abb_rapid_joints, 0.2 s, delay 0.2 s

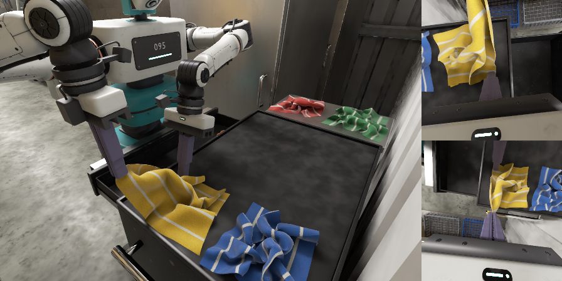R joints 111 72 -92 103 -77 102 -56, 423 -370 1097, 5 7 -100, 100 0 5, 2. L joints 99 -11 -101 73 -79 64 -4, 423 -200 978, 6 -28 -96, -100 -6 -4, 0. Torso joints 402. Base. Camera 780 -538 1382, -52 67 -53, 79 61 0
T_ROB_R: MoveAbsJ [111.0,71.5,-91.6,103.4,-77.4,101.6,-56.4], vmax, fine, tool0;
T_ROB_R: g_MoveTo 1.6;
T_ROB_L: MoveAbsJ [99.3,-10.8,-101.3,73.2,-78.6,63.7,-4.3], vmax, fine, tool0;
T_ROB_L: g_MoveTo 0.0;
Set_torso [401.7];
Set_base [0.0,0.0,0.0];

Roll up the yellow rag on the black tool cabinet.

T_ROB_R: g_MoveTo 0.0;
T_ROB_L: MoveAbsJ [97.4,-15.1,-100.1,63.0,-75.5,67.8,-11.9], vmax, fine, tool0;
Set_base [0.1,0.0,0.0];
